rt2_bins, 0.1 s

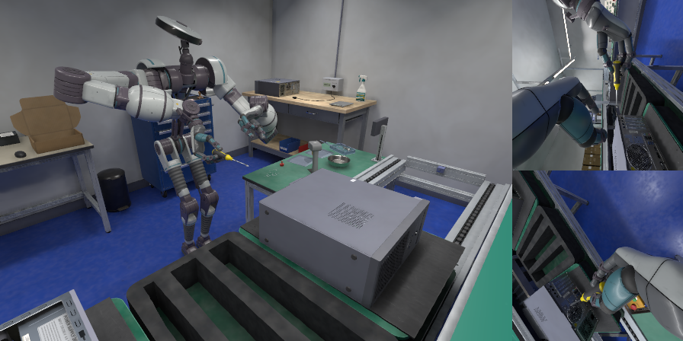R 667 -237 1075, 96 23 -16, -7 -36 -93, 14, tips 22 40 153, 34 73 154, 9 75 154. L 739 -79 1132, 84 -27 -48, 12 94 -32, 24, tips 21 -27 153, 22 -89 155, 9 -54 93. Base. Camera 1582 -889 1496, -66 63 -41, 69 72 -1

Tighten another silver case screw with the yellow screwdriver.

0 128 128 128 128 128 128 254 128 128 128 128 128 128 128 128 128 128 128 128 128 128 128 204 128 128 128 128 128 128 128 128 128 128 122 128
